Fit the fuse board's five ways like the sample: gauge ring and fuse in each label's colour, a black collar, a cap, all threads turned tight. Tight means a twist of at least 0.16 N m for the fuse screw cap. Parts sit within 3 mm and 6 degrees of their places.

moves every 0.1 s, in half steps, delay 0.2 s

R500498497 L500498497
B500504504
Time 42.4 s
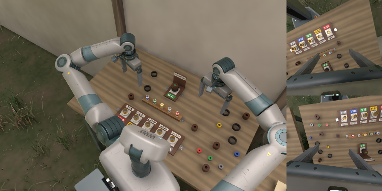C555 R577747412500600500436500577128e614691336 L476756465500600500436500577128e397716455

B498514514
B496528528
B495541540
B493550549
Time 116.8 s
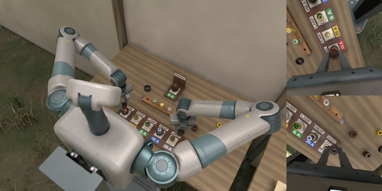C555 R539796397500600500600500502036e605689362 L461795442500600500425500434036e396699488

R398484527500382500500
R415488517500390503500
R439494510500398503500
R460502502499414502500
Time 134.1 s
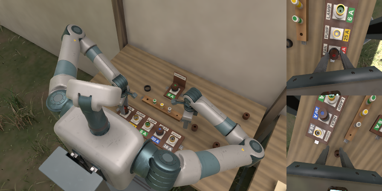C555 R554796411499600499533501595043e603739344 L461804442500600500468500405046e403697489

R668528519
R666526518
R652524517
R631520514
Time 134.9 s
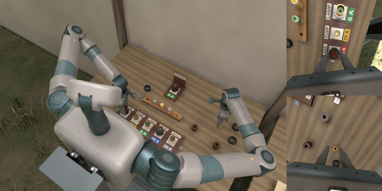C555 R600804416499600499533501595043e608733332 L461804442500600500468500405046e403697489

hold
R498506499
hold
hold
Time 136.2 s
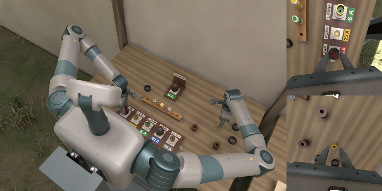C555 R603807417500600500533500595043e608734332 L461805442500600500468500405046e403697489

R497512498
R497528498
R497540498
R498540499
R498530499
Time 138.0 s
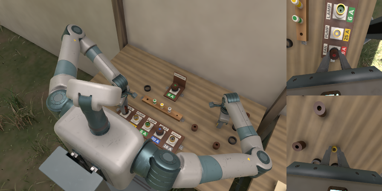C555 R603815417500600500533500595024e606738333 L461805442500600500468500405035e403697489

L498498496500544500500
L498498496500532500500
hold
hold
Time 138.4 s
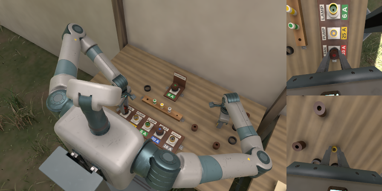C555 R603815417500600500533500595024e606738333 L461805442500600500451500413035e404696489

hold
hold
R490472500501496498500 L498498496500504500514
R474446500501492498500
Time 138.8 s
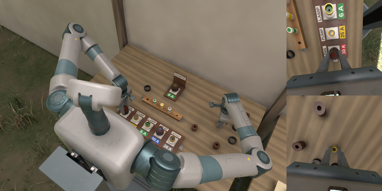C555 R603815417500600500533500595024e606738332 L461805442499600500445500416035e405695489

R432430505501486498500
R389434509500480500500
R352454514499476502500
R334470517499472502500e480514561
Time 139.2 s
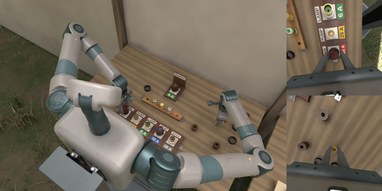C555 R600809417501600501529499596024e607736332 L461805442499600500444500417049e405695489

R324482517499470502500
R322486516499468502500 L500494500500496500500
R321488515499466502500 L498472499500476500500
R321490515499466502500 L496450502500452500508
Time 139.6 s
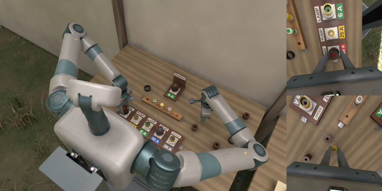C555 R572803421501600500513500599024e604738340 L461805442499600500444500417049e405695489

R320490516500466500500e439528604 L482442524501432498500
R320490516500466500500e431526608 L462446554501420498500
R320490516500464500500e421522614 L437454590500416500500
R318490515500464503500e421498621 L420458615500416500500e333482461
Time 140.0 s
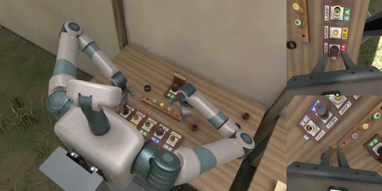C555 R544802423500600500495500600024e597743355 L460798444500600500466500406057e401692489

R320490516502464501500e414490623 L416462620500420500500e335500452
R321488515502466501500e402490622 L424468610500422500500
R322490513499468502500e387500615 L441476586500430500500
R326490514499468502500e386478616 L459482562502440501500
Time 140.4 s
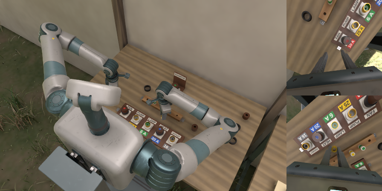C555 R515801427500600500476500597024e584744373 L448792461500600500511500401057e377689484

R342490514499470502500e390472605 L474488536502458501500
R363492512502472501500e401474585 L486492522
R403500508502476501500
R438508502502480501500
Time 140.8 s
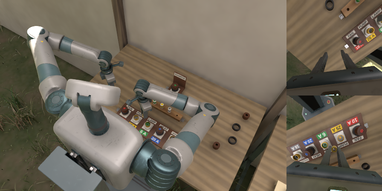C555 R491800429500600500461501592024e567742392 L442789471500600499539499408057e363690478

R470512499 L500496497
R490514497
R497510498
hold
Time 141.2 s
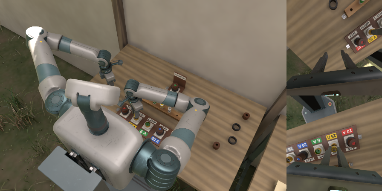C555 R479800430500600500451500587024e557740399 L441789473500600500543500410057e362690478

hold
hold
hold
hold
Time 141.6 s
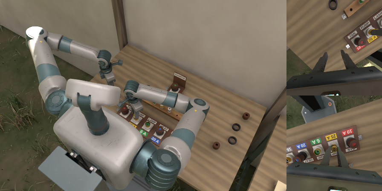C555 R478802430500600500450500587024e556741399 L441789472500600500543500410057e362690478

hold
hold
R502498497 L502496497
R504498495
hold
R502498497 L502498497
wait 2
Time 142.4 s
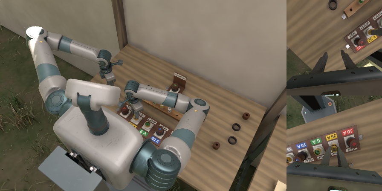C555 R478802430500600500450500587024e557741399 L441789472500600500543500410057e362689478

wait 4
R500502497
R501504496
R501506496
R501508496
R500510497
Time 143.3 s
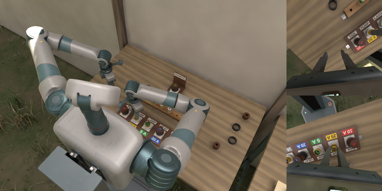C555 R478802430500600500450500587024e557742398 L441789472500600500543500410057e363690478

R500510497
R500508497
R500504497500498500500
hold
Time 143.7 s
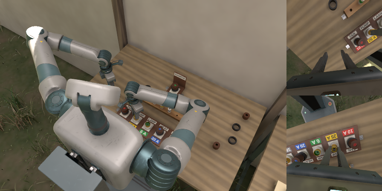C555 R478804430500600500450500587024e557742398 L441789472500600500543500410057e363690478

hold
hold
R501502498
R501506498
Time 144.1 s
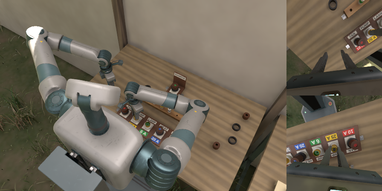C555 R478805430500600500449500586024e557743398 L441789472500600500543500410057e363690478

R502508497
R501506496500500500513
hold
R500500497
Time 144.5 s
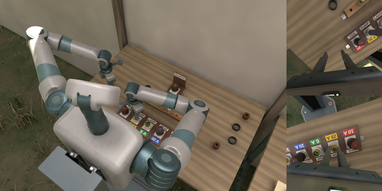C555 R479806430500600500449500586029e557743398 L441789472500600500543500410057e363690478

hold
R501494498
R504474498
R513452500500500500503
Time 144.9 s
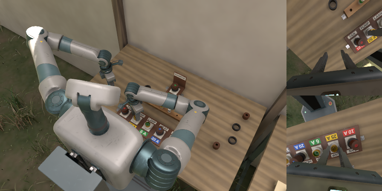C555 R478806430500600500449500586037e557743397 L441789472500600500543500410057e363690478

R547446509
R589456519
R630474528e595460457
R658488535e608458443
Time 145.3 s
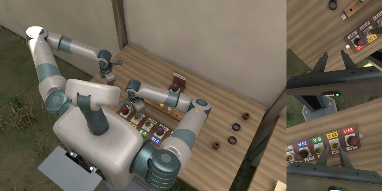C555 R482800431500600500449500586040e558741398 L441789472500600500543500410057e363689478

R673496539
R674500540
R663500539
R644502534
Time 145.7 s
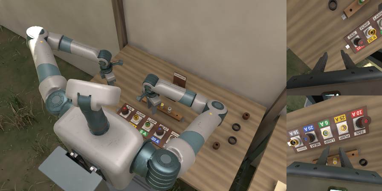C555 R506798437500600500449500586040e574735390 L441789472500600500543500410057e363690478

R607506523
R569512513
R535516504
R514516501
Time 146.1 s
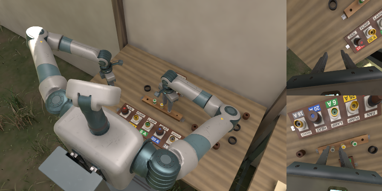C555 R528799442500600499449500586040e585731381 L441789472500600500543500410057e362690478

hold
hold
hold
hold
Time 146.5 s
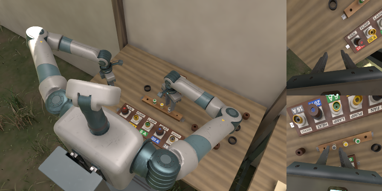C555 R530801443500600499449500586040e587732379 L441789472500600500543500410057e362690478

R500512497
R500526497
R500538497
R500538497
R500530497
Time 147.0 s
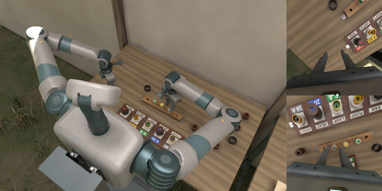C555 R530803443500600500449500586040e586733379 L441789472500600500543500410057e362690478

R500518497
hold
hold
hold
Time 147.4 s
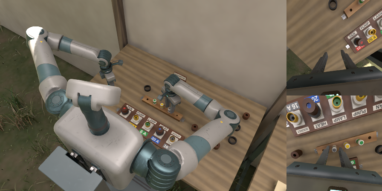C555 R530808443500600499449500586040e585736378 L441789472500600500543500410057e362690478

hold
R501498498502500501460
hold
hold
hold
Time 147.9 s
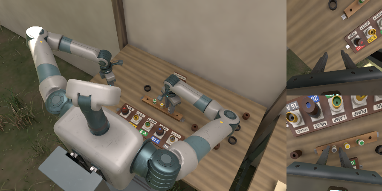C555 R530809443500600500449500586039e585736378 L441789472500600500543500410057e362690478

R501484496 L515500494500486500500
R501460493 L539502490500462500500
R501442473e519468495 L575508482500438500482
R502438436e535468474 L609514474500422500500
